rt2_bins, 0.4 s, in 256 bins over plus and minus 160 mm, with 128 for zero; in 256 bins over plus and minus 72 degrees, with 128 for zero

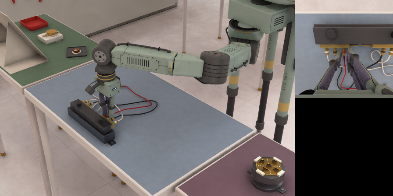R 778 -124 58, 0 0 -100, 6 -100 0, 15. Base. Camera 1411 983 938, -49 -68 -54, -80 60 -2

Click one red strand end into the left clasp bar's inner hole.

0 128 128 131 128 128 128 222 128 128 128
